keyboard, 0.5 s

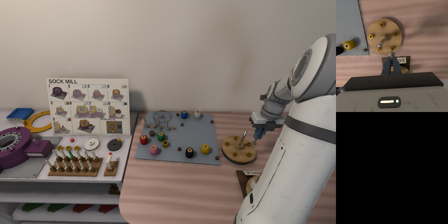R 392 548 474, 0 100 -1, 100 0 -3, 6. Base. Camera 721, 0 65 76, 100 0 0

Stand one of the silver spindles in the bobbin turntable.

> d2 f33 s1 x6
